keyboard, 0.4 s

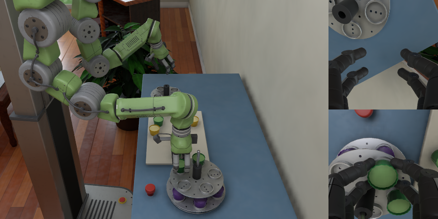R 55 820 822, 0 100 0, -5 0 100, 22, tips 19 -20 145, 18 19 146, -18 18 146, -18 -19 145. L 1 808 1516, 24 94 24, -71 0 70, 54, tips 19 35 147, 18 -35 147, -18 -34 147, -18 34 147. Base. Camera 919, 0 58 82, 100 0 0

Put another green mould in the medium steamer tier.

R> thumb 0 -8 2 index 0 10 2 middle 0 10 3 ring 0 -10 3 L> x1
